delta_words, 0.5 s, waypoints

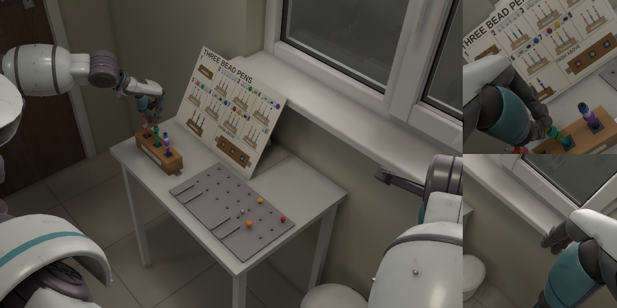R 345 648 506, -1 100 -1, 64 1 77, 119, tips 21 -14 152, 30 130 154, 6 130 155. L -252 932 1209, 3 100 2, -80 4 -59, 0, tips 16 -51 153, 32 -59 153, 9 -55 88. Base. Camera 1823, 0 67 74, 100 0 0

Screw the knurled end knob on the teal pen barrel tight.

R right 1 away 1 tipaway 0 L away 2 tipaway 1 open 6t506513500i493483502m500500500 B500500500
